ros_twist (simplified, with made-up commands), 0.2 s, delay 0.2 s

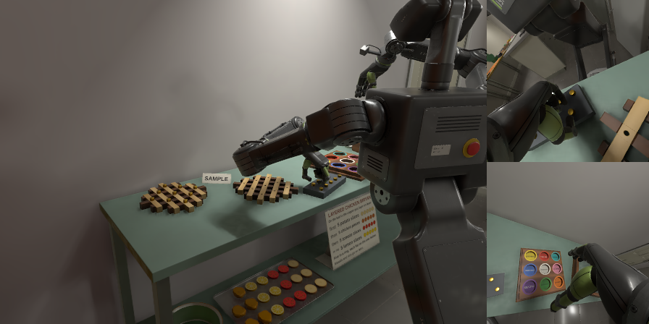R 464 -104 328, 1 0 -100, 100 0 1, 96, tips 15 -12 123, 21 106 124, 4 106 125, -13 107 122, -28 104 102. L 348 141 30, 0 1 -100, 78 63 1, 13, tips 17 -27 106, 17 -67 107, 6 -44 74, -10 -40 66, -22 -39 59. Base. Camera -663 638 484, 92 -21 -32, -22 -98 0

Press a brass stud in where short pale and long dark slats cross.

right_twist: {linear: {x: 0.000, y: 0.000, z: 0.000}, angular: {x: 0.00, y: 0.00, z: 0.00}}
right_gripper: {position: 0.096}
right_thumb: {thumb_x: 0.000, thumb_y: 0.000, thumb_z: 0.000}
right_index: {index_x: 0.000, index_y: 0.000, index_z: 0.000}
right_middle: {middle_x: 0.000, middle_y: 0.000, middle_z: 0.000}
right_ring: {ring_x: 0.000, ring_y: 0.000, ring_z: 0.000}
right_little: {little_x: 0.000, little_y: 0.000, little_z: 0.000}
left_twist: {linear: {x: 0.000, y: 0.001, z: -0.005}, angular: {x: 0.00, y: 0.00, z: 0.00}}
left_gripper: {position: 0.013}
left_thumb: {thumb_x: 0.000, thumb_y: 0.000, thumb_z: 0.000}
left_index: {index_x: 0.000, index_y: 0.000, index_z: 0.000}
left_middle: {middle_x: 0.000, middle_y: 0.000, middle_z: 0.000}
left_ring: {ring_x: 0.000, ring_y: 0.000, ring_z: 0.000}
left_little: {little_x: 0.000, little_y: 0.000, little_z: 0.000}
cmd_vel: {linear: {x: 0.000, y: 0.000}, angular: {z: 0.00}}
